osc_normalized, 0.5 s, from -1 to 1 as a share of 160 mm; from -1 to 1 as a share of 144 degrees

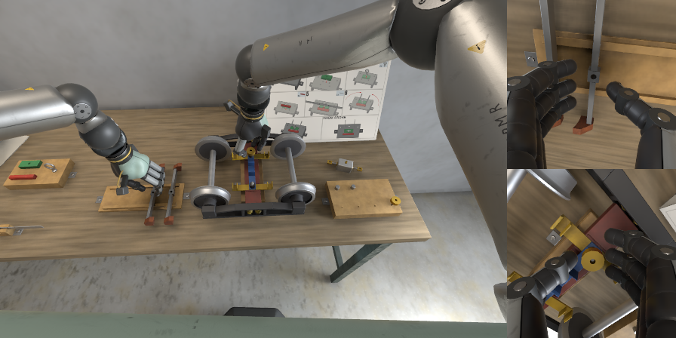R 608 27 122, 10 7 -99, 80 -59 4, 29, tips 0 -25 145, 23 22 146, 0 22 147, -23 22 146. L 499 321 63, 1 -12 -99, -7 99 -12, 32, tips 0 25 145, 23 -24 146, 0 -24 147, -23 -24 146. Base. Head 1 54. Camera 129 4 678, 58 1 -81, 2 -100 0

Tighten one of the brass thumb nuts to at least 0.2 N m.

[-0.005, 0.001, -0.025, -0.002, 0.001, 0.045, 0.73, 0.000, 0.028, 0.000, 0.000, -0.030, 0.000, 0.000, -0.002, -0.005, 0.000, -0.029, 0.000, 0.000, 0.000, 0.000, 0.000, 0.000, 0.000, 0.49, 0.000, 0.000, 0.000, 0.000, 0.000, 0.000, 0.000, 0.000, 0.000, 0.000, 0.000, 0.000, 0.000, 0.000, 0.000, 0.000, 0.000]
